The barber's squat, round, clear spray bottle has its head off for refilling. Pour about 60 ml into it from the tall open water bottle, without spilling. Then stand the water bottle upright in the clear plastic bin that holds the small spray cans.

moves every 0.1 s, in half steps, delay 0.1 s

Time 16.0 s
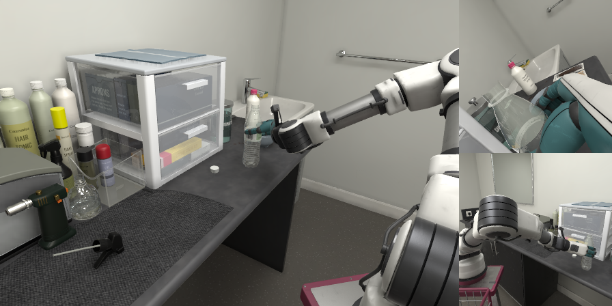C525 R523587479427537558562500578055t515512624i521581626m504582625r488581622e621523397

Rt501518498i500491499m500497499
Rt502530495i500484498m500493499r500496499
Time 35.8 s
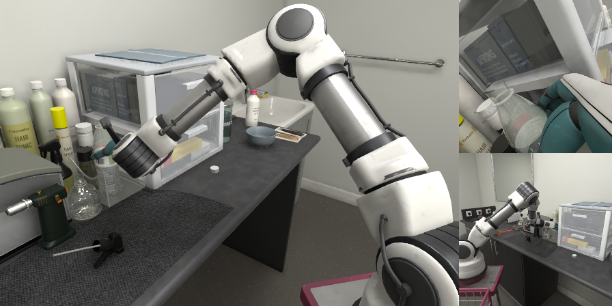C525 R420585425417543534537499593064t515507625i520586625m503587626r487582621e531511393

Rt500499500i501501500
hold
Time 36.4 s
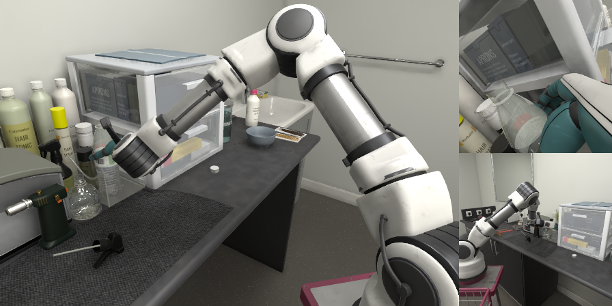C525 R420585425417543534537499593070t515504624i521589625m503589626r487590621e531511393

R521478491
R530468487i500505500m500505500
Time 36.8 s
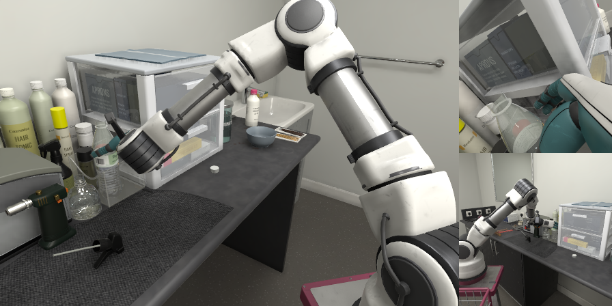C525 R426579422416543534537499593083t515498624i521596625m504596625r487597621e536505390

R554448456
R553450451
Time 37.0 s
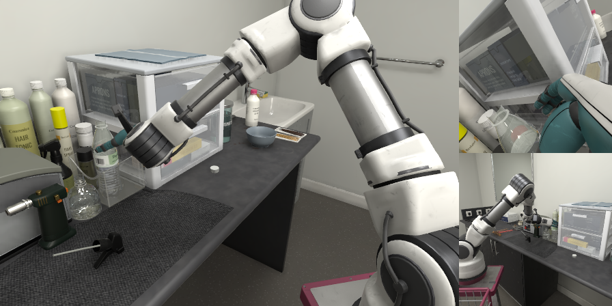C525 R432574418416543534537499593083t515498624i521596625m504596625r487597621e541499386

R548454454
R540462463e531456456
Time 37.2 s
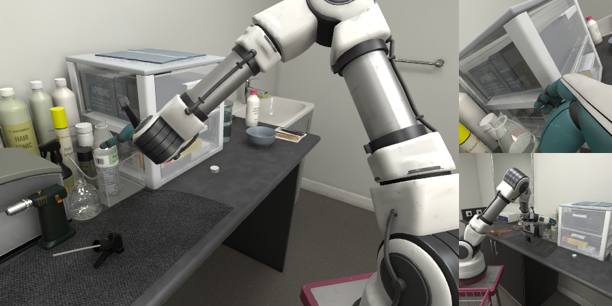C525 R436570414417543534537499593083t515498624i521596625m504596625r487597621e544496384

R534470469
R527476474
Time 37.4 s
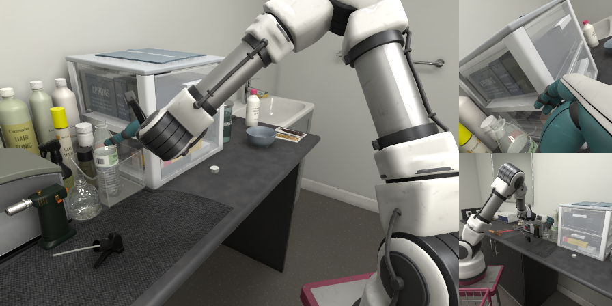C525 R440567410416543534537499593083t515498624i521596625m504596625r487597621e547491378

R521480481
hold
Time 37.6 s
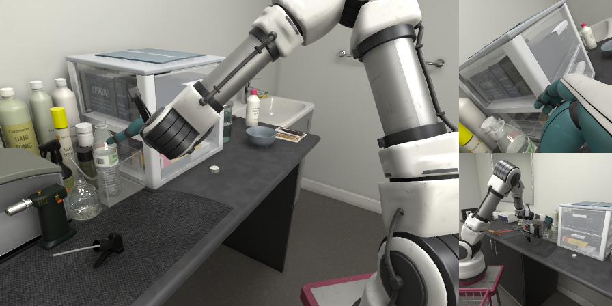C525 R442565408417543534537499593083t515498624i521596625m504596625r487597621e550488375

R505494495
hold
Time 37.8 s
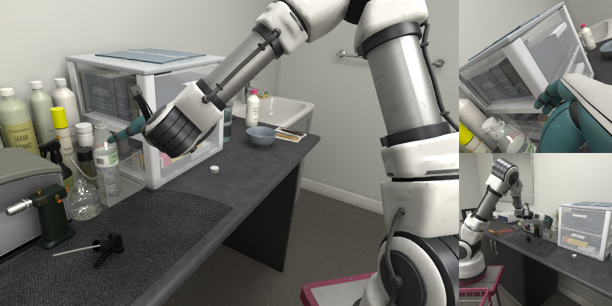C525 R443564407417543534537499593083t515498624i521596625m504596625r487597621e551486373

hold
hold
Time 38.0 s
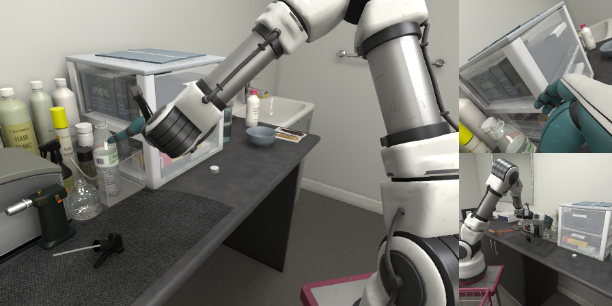C525 R443564407417543534537499593083t515498624i521596625m504596625r487597621e551486373

hold
hold
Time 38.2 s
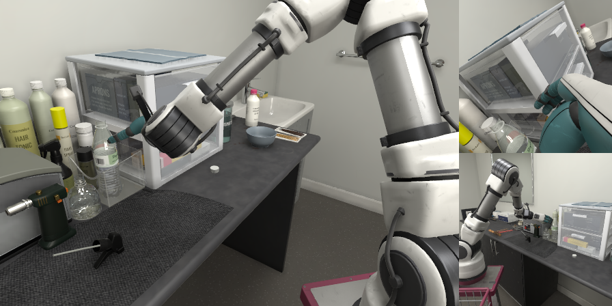C525 R443564407417543534537499593083t515498624i521596625m504596625r487597621e551486373

R502496499
hold
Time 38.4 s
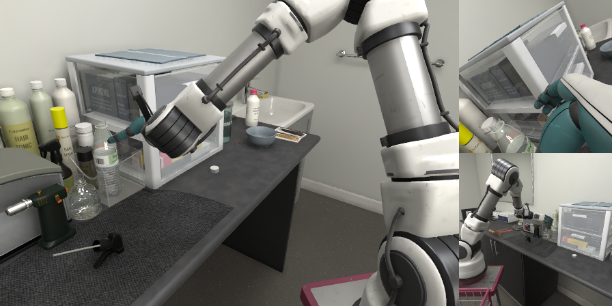C525 R443564407417543534537499593083t515498624i521596625m504596625r487597621e551486373

hold
hold
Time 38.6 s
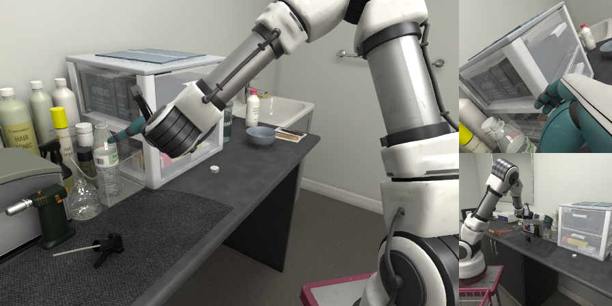C525 R443564407417543534537499593083t515498624i521596625m504596625r487597621e551486373

hold
hold
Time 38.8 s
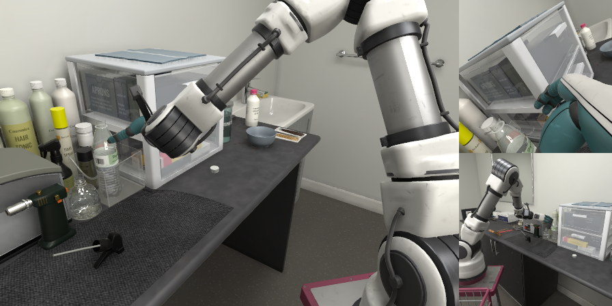C525 R443564407417543534537499593083t515498624i521596625m504596625r487597621e551486373

hold
hold
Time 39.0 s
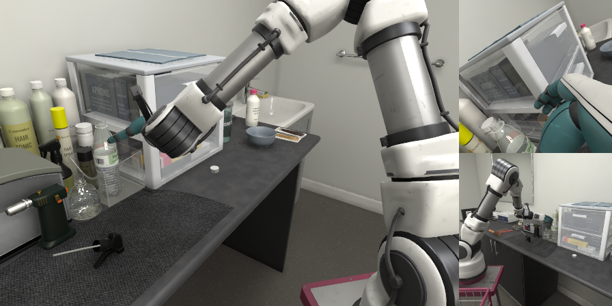C525 R443564407417543534537499593083t515498624i521596625m504596625r487597621e551486373

hold
hold
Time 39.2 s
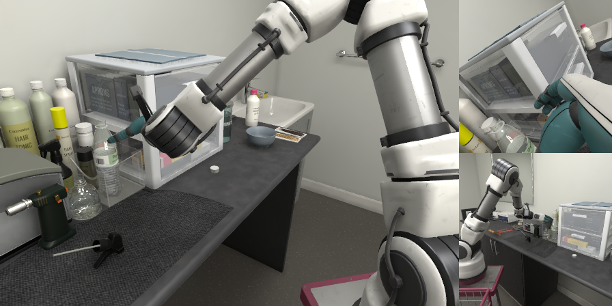C525 R443564407417543534537499593083t515498624i521596625m504596625r487597621e551486373

done
